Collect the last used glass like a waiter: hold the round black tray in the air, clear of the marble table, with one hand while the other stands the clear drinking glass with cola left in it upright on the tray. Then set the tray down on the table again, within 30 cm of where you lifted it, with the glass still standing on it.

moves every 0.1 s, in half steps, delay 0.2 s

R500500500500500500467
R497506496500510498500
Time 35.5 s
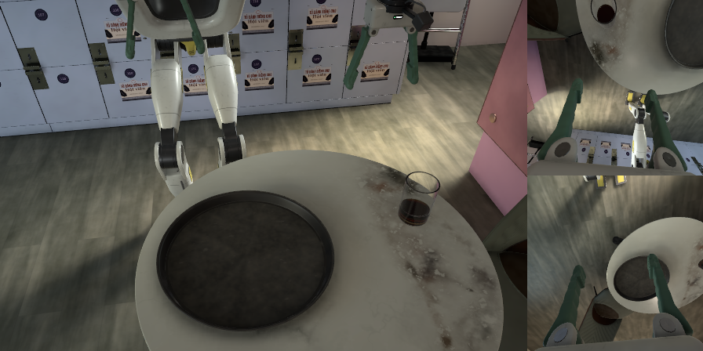C541 R449596457500600500599500514124e380495479 L560613456500600500401500486124e583514522

R496514489499524494500 L500500500
R491528475500544488500e456548456
R485544464500568482500e436568444
R481554455504584479500
R480556453507590474500
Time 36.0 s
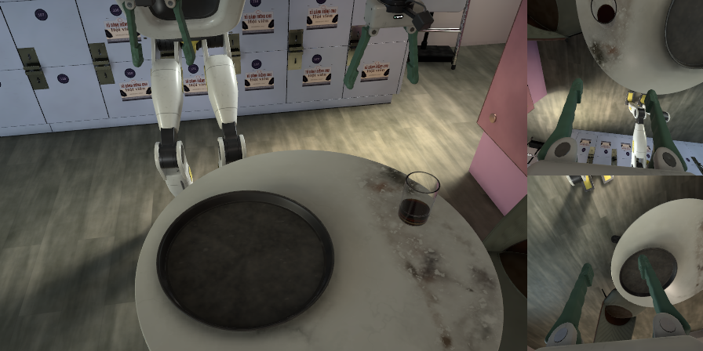C541 R448600454506600499599494488091e375500474 L560613456500600500401500486124e583514522

R480558451511594473500
R480558451515594473500
R482558451519592472500
R480558451523592471500e424580487
R480558451526590468500e422580496
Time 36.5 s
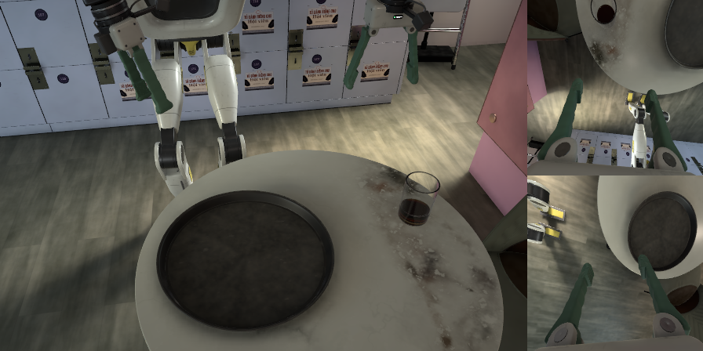C541 R442616440527596494550481415091e354522462 L560613456500600500401500486124e583514522

R480556453530588467500
R480556453534586467500
R480558451538584466500
R479558449542582465500
R480558451544580465500
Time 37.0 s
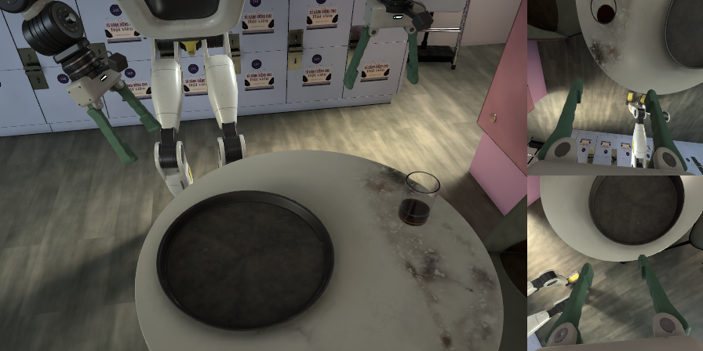C541 R437632427548587489465507407091e334546461 L559613456500600500401500486124e583514522

R480556451548576464500e456578523
R480556451552574463500
R486564450554570463500
R496576452554564463500
R510582457545552470500
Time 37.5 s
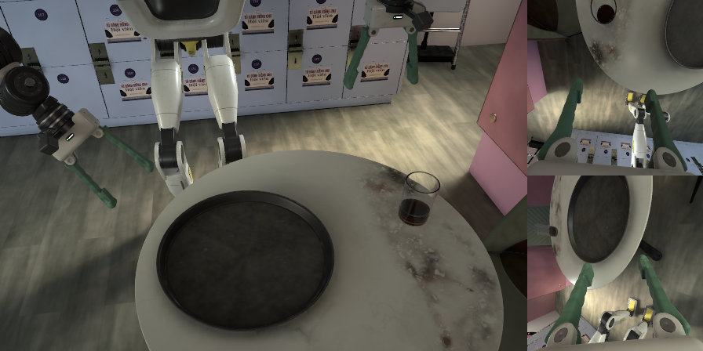C541 R431649413565574484426559468091e321569466 L560613456500600500401500486124e583514522

R526584466531534480500
R532568479516518487500
R529548490507508494500
R519524494
hold
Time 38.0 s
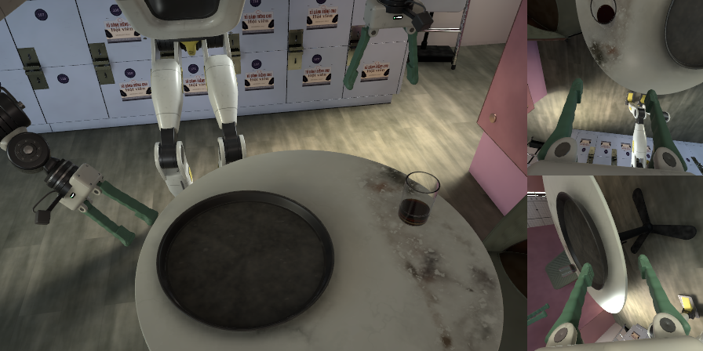C541 R435669404574564482437576515091e327590468 L559613456500600500401500486124e583514522

hold
hold
hold
R510508498
R522518496
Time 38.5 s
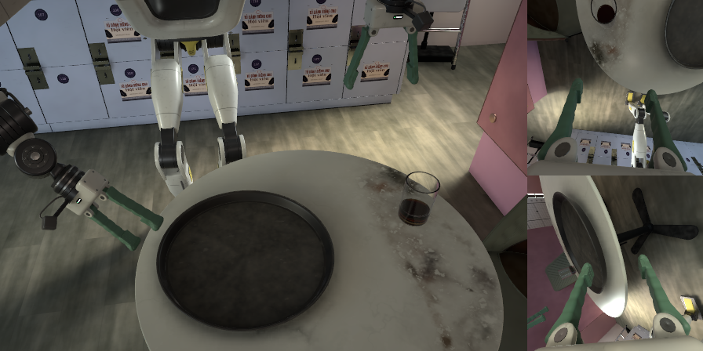C541 R437671403574564482437576515091e330592468 L560613456500600500401500486124e583514522

R535530493
R540534488
R535530491
R522520496
R500508500
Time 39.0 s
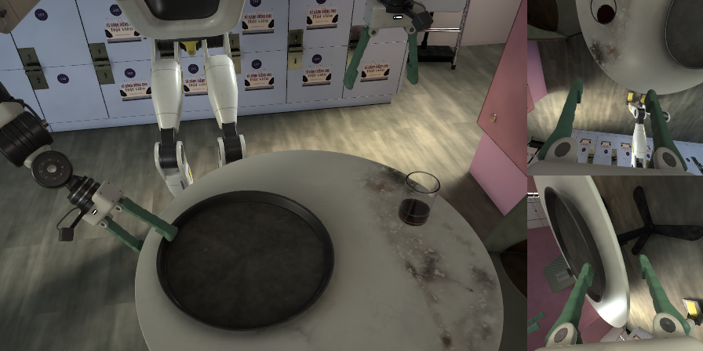C541 R445678401574564482437576515091e338596466 L559613456500600500401500486124e583514522

R480502504e482492504
R461500508
R446500513 L500500500500500500480
R432500518 L502504498498502500500
R428500519 L505508493494502501500
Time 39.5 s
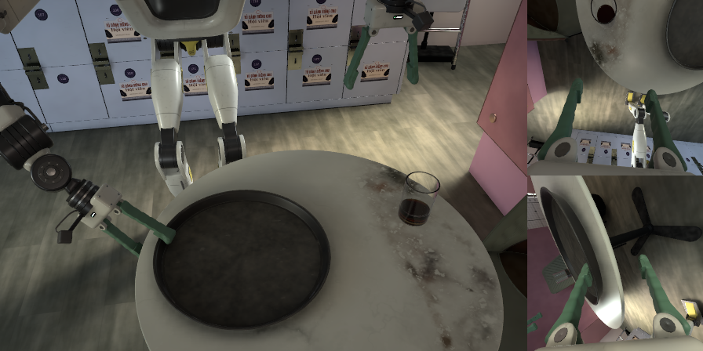C541 R441680402574565482437576515091e337596466 L560613456500600500401500486124e583514522

R428502517 L512516487488504500500
R430502516 L517524482482506502500
R434502515 L520530478478506500500
R440502514 L523532473476506501500
R455502511 L525534472474508501500
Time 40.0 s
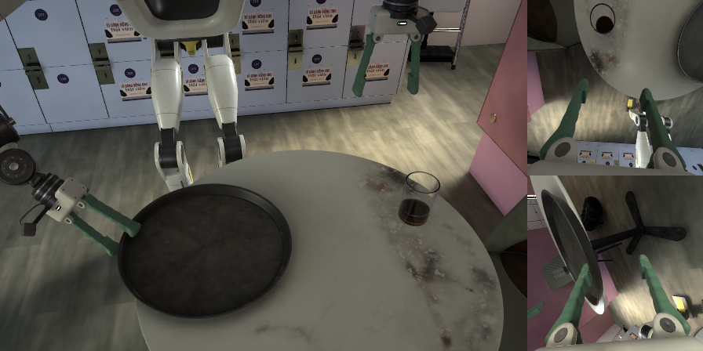C541 R421679407574564481437577515091e321594473 L563617452499599489401498489104e587517525

R473500508500500498500 L525536472474508501500
R492498502498500492500 L525536472474508501500
R508494498497500486500 L525536471473508499500
R522488496495500476500 L525534472471508500500
R527484492491500467489 L525534472471506500500
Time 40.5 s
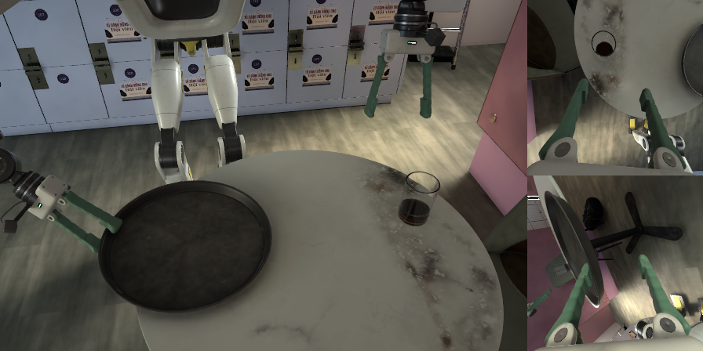C541 R413679409577561481441579515091e314593478 L569627445496594467400495498104e597527534

R531484494490500463500 L525534472473506499500
R535486491490500461478 L523534473473508499500
R537490490490500461500 L523534473473508497500
R539492490490500461467 L525534474473506497500
R541492490490500461500 L522530477475504499500
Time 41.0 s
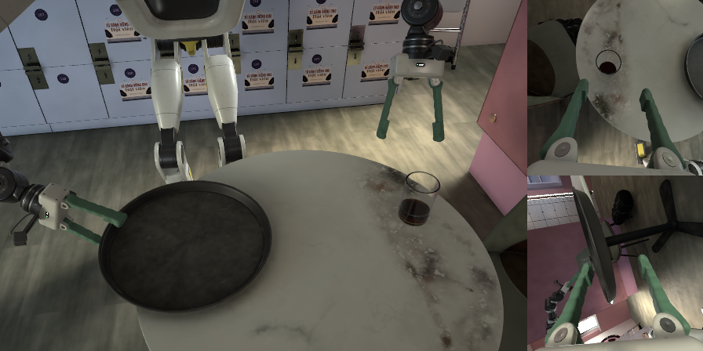C541 R421675407592533478468594508091e317605482 L576637437494583445400497506104e604540543

R539494492492502463500 L519524482479504498500
R531494494494502471500 L514516487485504499500
R520496496494502481500 L509510492490502500500
R509498496 L505504495
R504502499499500496500
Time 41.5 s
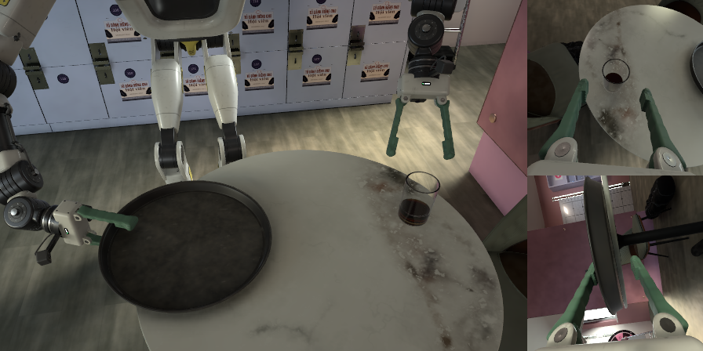C541 R431673404597501477499600500058e333621485 L581643431493572431401500510104e607549548

hold
R500500502
hold
L500502498
R501500506 L498510490
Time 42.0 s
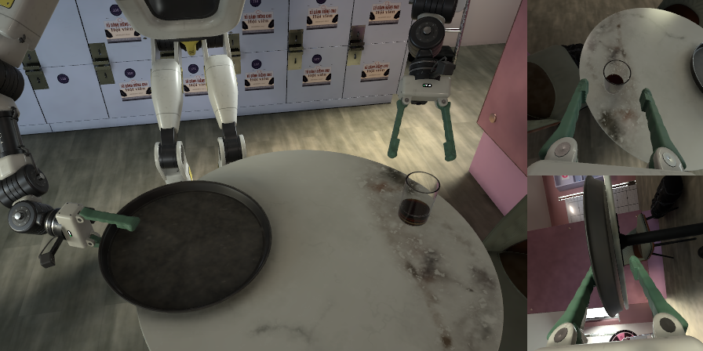C541 R432673404597498476502600499058e336624485 L581644431493571430401500510104e607550549

R502500512500500500460 L498522478
R502500510500500500460 L496540462
R500500502500500500460 L494552448
R500500500500500500460 L493554446
R500500500500500500460 L494548452498500500460
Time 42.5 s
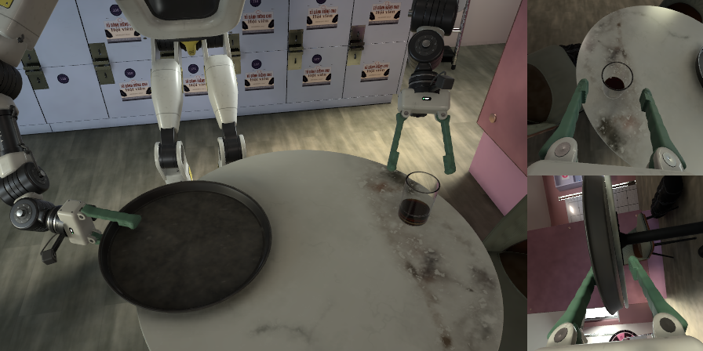C541 R432673406597498476502600499048e334624486 L581650425493571430401500510104e605551541

R500500500500500500472 L497534466498500500460
L498522480500500500460
R500498500500500500500 L500510490500500498460
L500502498500500498460
L500500502500500500471
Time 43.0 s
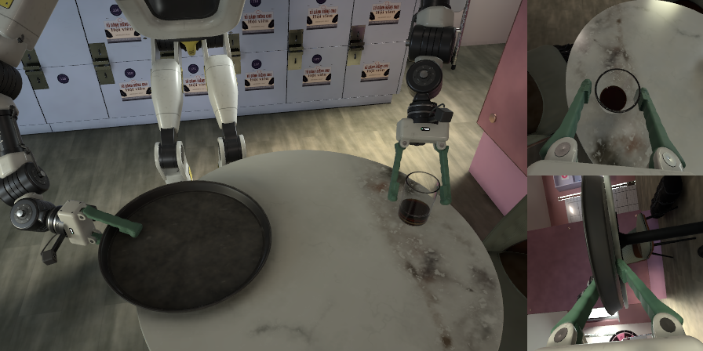C541 R432673406597498476502600500003e334624486 L579661415492571430401500511086e599555526

hold
hold
L500500500
hold
hold
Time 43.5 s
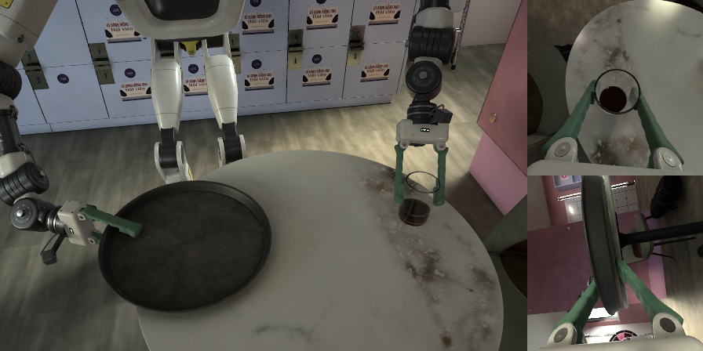C541 R432673406597498476502600500003e334624486 L579661415493571430401500510064e599555526

hold
R500488500 L500488500
R500476500500500498500 L496472501
R502460502499500496500 L490448502
R506446507498500492500 L487430505
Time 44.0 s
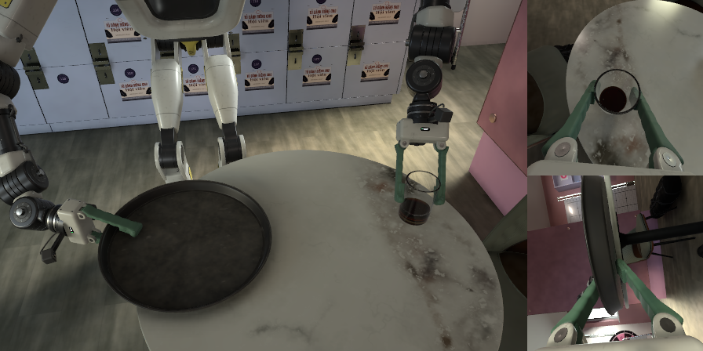C541 R432672406597499476501600500003e333623486 L579659415493571430401500510064e599555526

R520442518496500491500 L478412504
R537450531496498491500 L469404506500502500500
R549466541e495502505 L449410510500506500500
R552482545 L429424514500510500500
R555490548 L410450518500514500500e496478503
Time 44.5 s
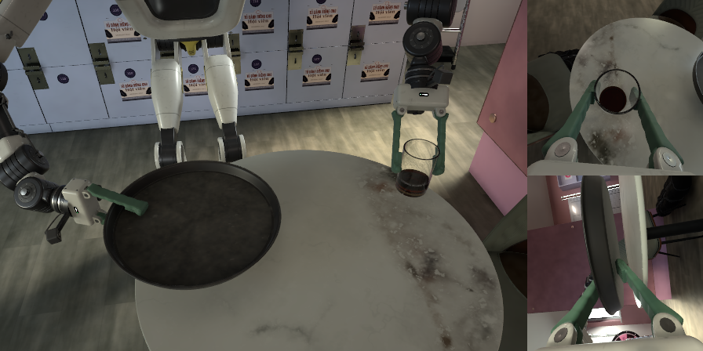C541 R438660410597496476504600499003e326620488 L573638416492571430401500511064e601545532

R557490550 L398474521500516500500e494490491
R557490550 L395492523500518500500e490492482
R557488548 L391498524500520502500
R557488548 L391498524500520502500
R557490548 L393498524500518500500
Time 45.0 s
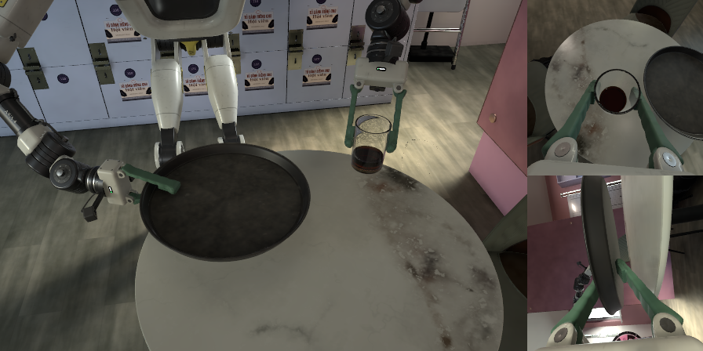C541 R454658423597496476504600499003e327622489 L547629422482571432403501525064e599539532

R557492550 L393500526500518500500
R555490548 L393500526500520500500
R550488543 L393498524500520502500
R542492534 L397498523500518502500
R530494527 L411500522500516500500
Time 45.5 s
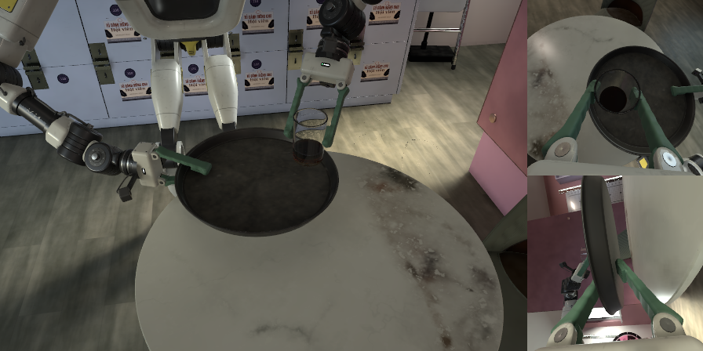C541 R470655436597496476504600499003e332627491 L517629429470571436409500542064e593536521

R520494518499500494500 L426500519500512500500
L447498513500510500500
R503496504 L467498507500506500500
L485498505
L495498503
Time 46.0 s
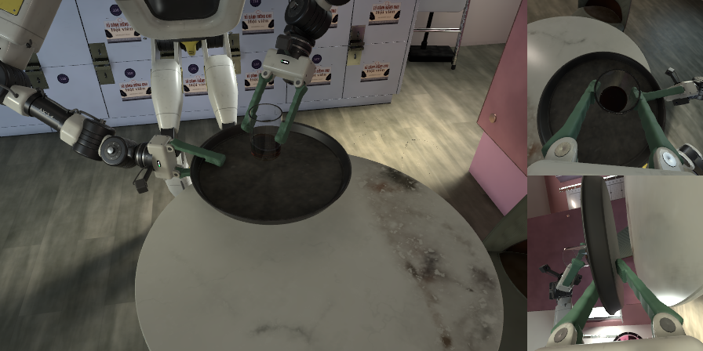C541 R476655441597495476505600499003e336630492 L497629433463571440415500553064e584533510

hold
hold
hold
hold
hold
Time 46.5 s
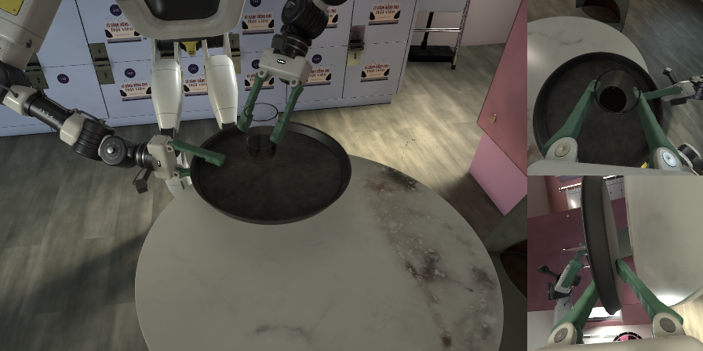C541 R476655442597495476505600499003e335630492 L495629434462571440415500553064e583533509

L500502500
R500496500499500494500 L500514500
L500530502e505530493
L500542502e507538493
L502546500e502538489
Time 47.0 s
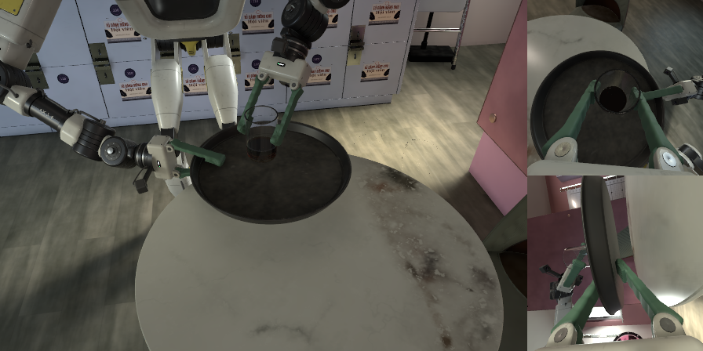C541 R476655441597494476506600499003e336630492 L495632434463571440415500553064e583534508

L500536502e500530490
L498522502e499516494
L500508500e500506498
R500496502 L500504502e500504498
Re503494493
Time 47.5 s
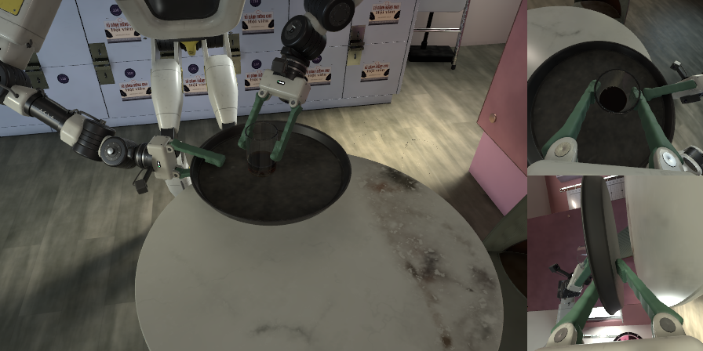C541 R476655441597495476505600499003e336630492 L495641434462571440415500553064e583543506

hold
hold
L500502502500502500515
hold
hold
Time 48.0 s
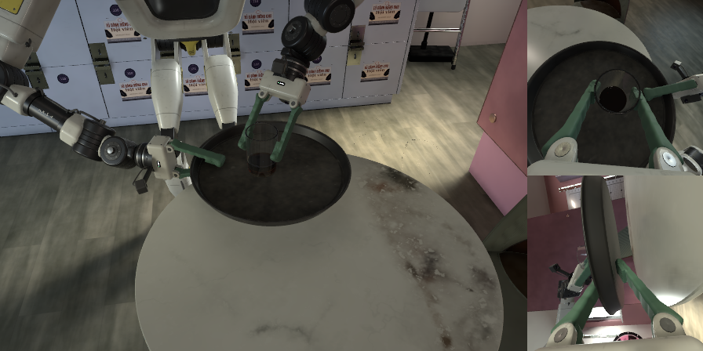C541 R476655441597495476505600499003e335629491 L495641434462571440415500553064e583543506

hold
L500498502500500500525
L506488511
L513474524
L524452540
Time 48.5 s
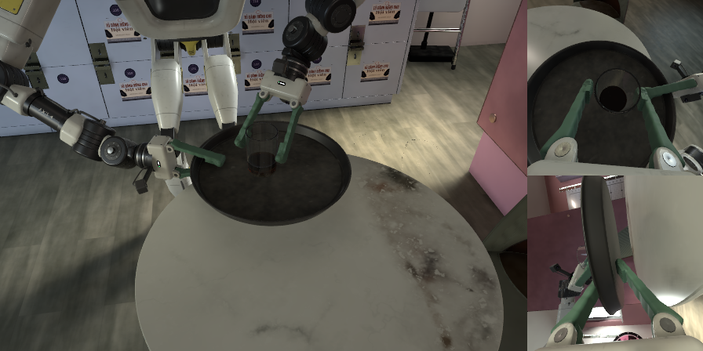C541 R476655441597495476505600499003e336629491 L496641434462571441416500554093e583543506

L533434554
L537428560
L534432558
L528450545
L519468531
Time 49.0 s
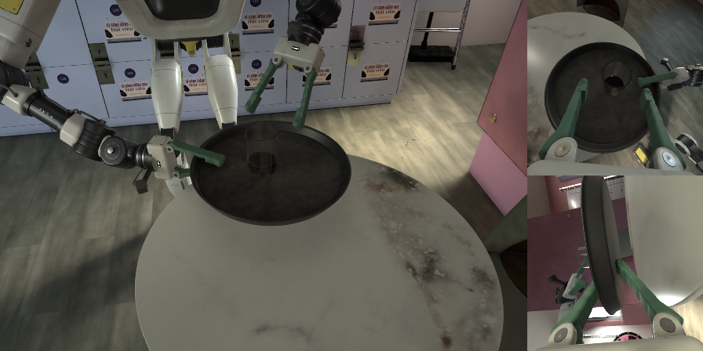C541 R476655441597495476505600499003e336629491 L504626447462570440416500554104e593535521

L509484514
hold
hold
R493496495
R483498487
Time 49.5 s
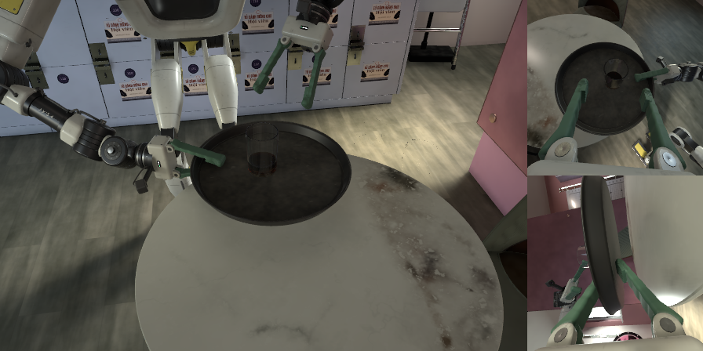C541 R476655441597495476505600499003e336629491 L507620453462571440416500554104e597532532

R471500477
R463502469
R450504457
R443502452
R441504449
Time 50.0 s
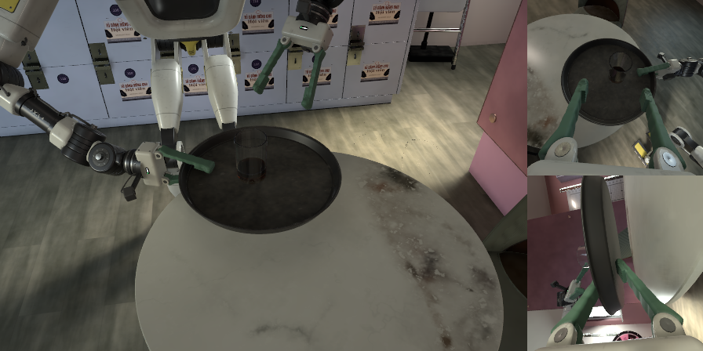C541 R469656436597495477505600499003e333627490 L507620452462571440416500554104e597532532

R439506451
R439506451
R439504449
R441506449
R441506449
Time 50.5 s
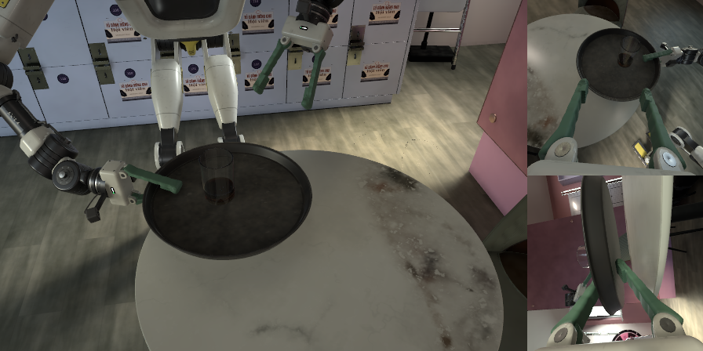C541 R451659422597495477505600499003e328623489 L507620452462571440416500554104e597532532

R441508449
R443514452
R458530464
R472540475
R485540489501502496500
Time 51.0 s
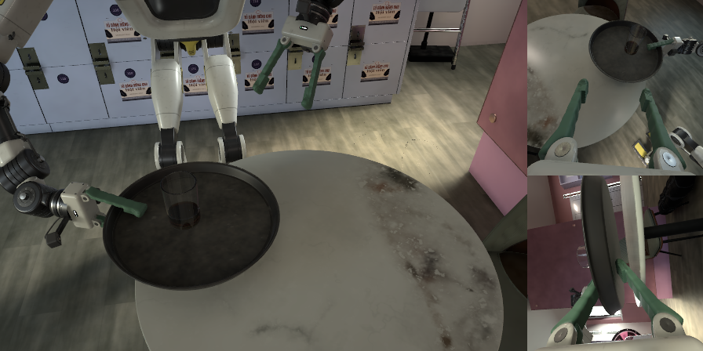C541 R435663408597494477505600499003e328621487 L507620452462571440416500554104e597532532

R495532495
R500524500 L500498502
R502516502
hold
hold
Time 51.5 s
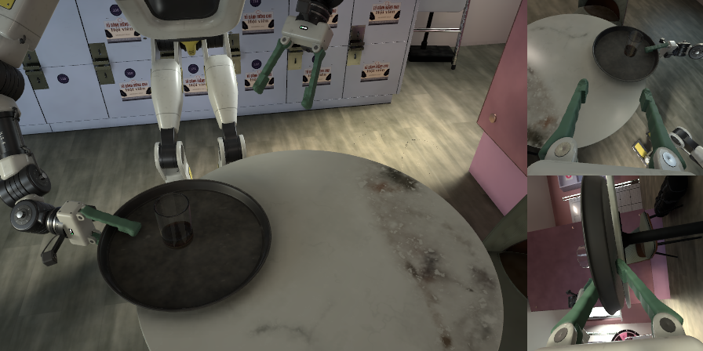C541 R432673406597495476505600500003e336625486 L507620452462571440416500554104e597532532

hold
R500500502500500498540
R500500502500500498540
R500500502500500498540
R498502502500500498540
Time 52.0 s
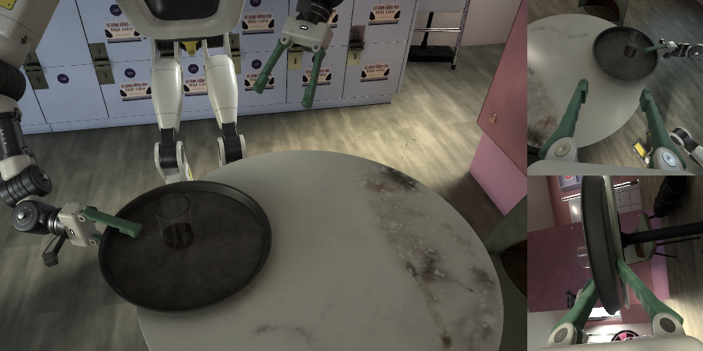C541 R432673406597495476505600499006e336625486 L507620453462571440416500554104e597532532

R498502500500500498535
hold
R500500500
hold
R498500500
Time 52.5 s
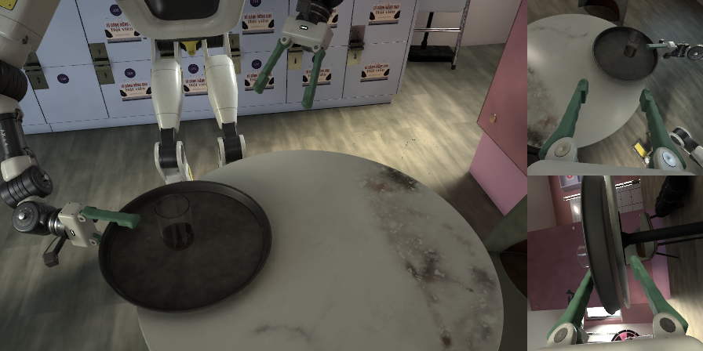C541 R432673406597494476506600499060e337626487 L507620453462571440416500554104e597532532

R486500503500500502500
R469500506501500504500
R447498511501500504500
R430498516501500506500
R424504517501500506500
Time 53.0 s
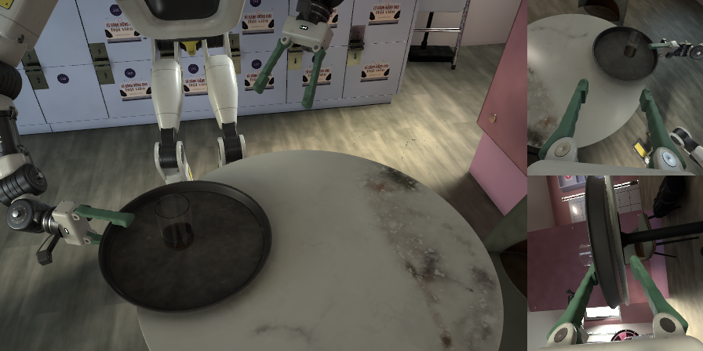C541 R427673407597496476504600500060e334625487 L507620453462571440416500554104e597532532

R432512516501500504500
R461520510500498502500
R488526502
R512518498
R523506493
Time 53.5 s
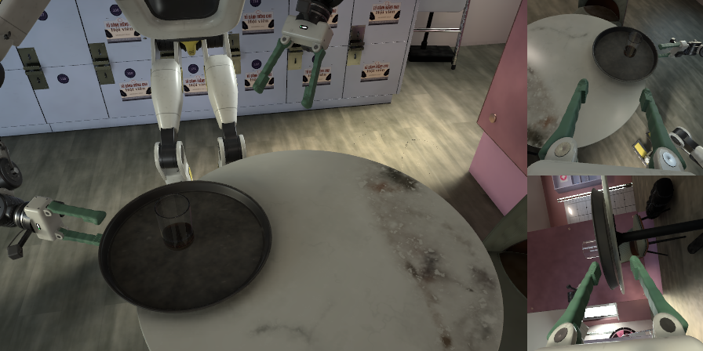C541 R412676411597500476500600500060e322621492 L507619453462571440416500554104e597532532

R539500490
R549500488
R557500488
R559500488
R558500486
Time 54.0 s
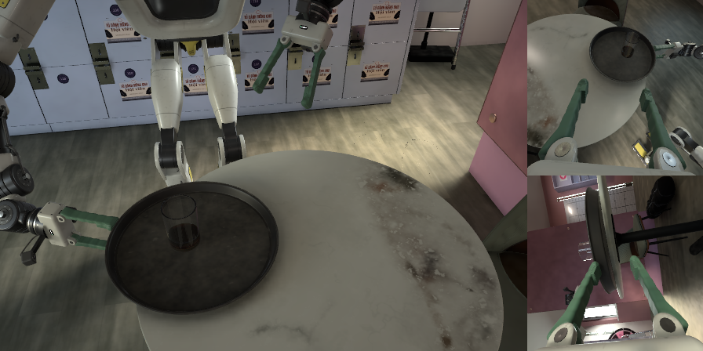C541 R420678408597499476501600500060e329624489 L507619453462571440416500554104e597532532

R553500487
R543500491
R527500492500502502516
R502496498
R477490507
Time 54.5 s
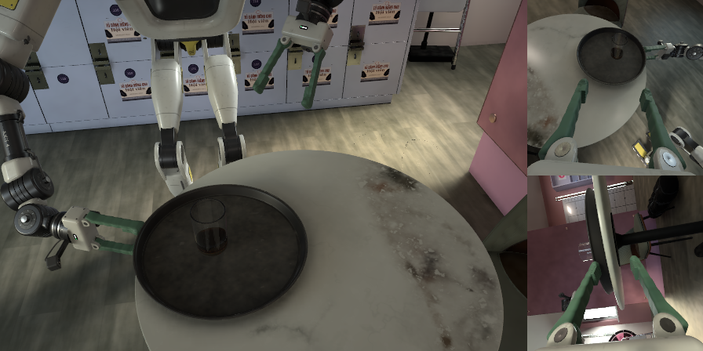C541 R434678405597500476500600500060e339625485 L507619453462571440416500554104e597532532

R449484512
R432480516
R424478517
R428478519
R446482513
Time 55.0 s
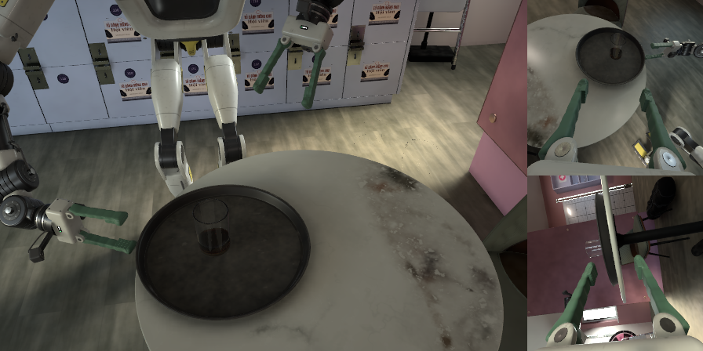C541 R423674408597501475500600501076e329622488 L507619453462571440416500554104e597532532

R465488507
R484494503
hold
R500500500
hold
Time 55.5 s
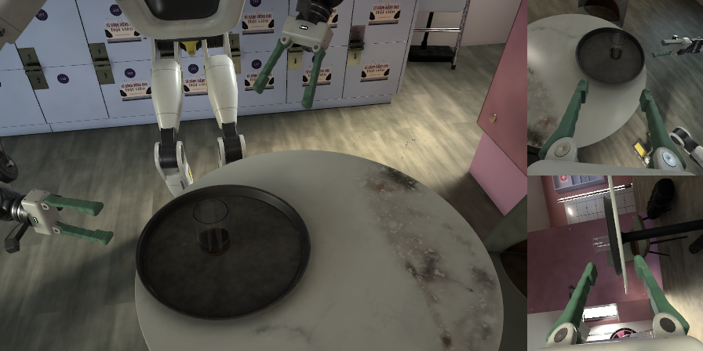C541 R412671411597500476500600500076e318619492 L507619453462571440416500554104e597532532

hold
hold
hold
hold
hold
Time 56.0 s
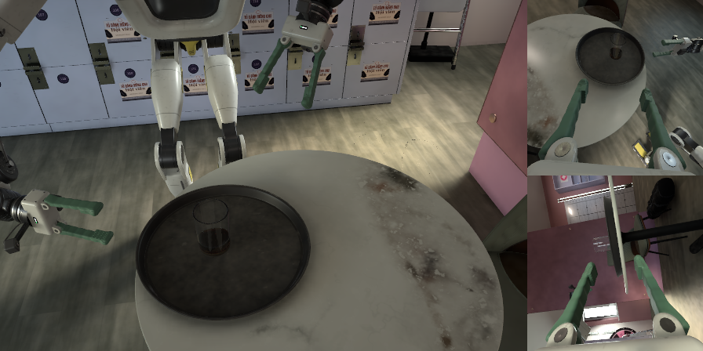C541 R412671410597500476500600500076e318619492 L507619453462571440416500554104e597532532

hold
hold
hold
hold
hold
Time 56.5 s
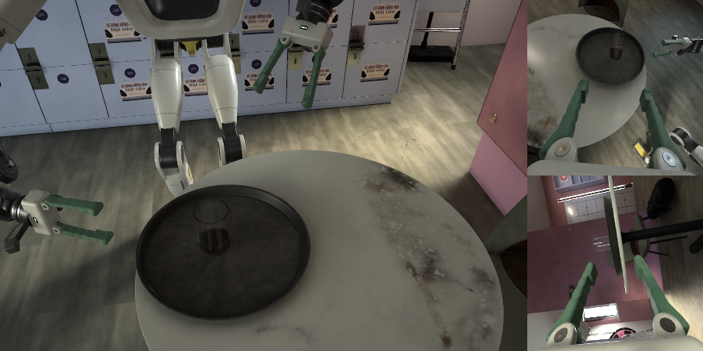C541 R412671410597500476500600500076e318619492 L507619453462571440416500554104e597532532

hold
hold
hold
hold
hold
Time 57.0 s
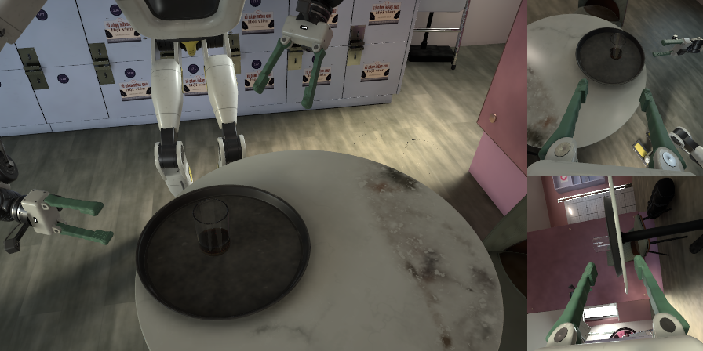C541 R412671410597500476500600500076e318619492 L507619453462571440416500554104e597532532

done
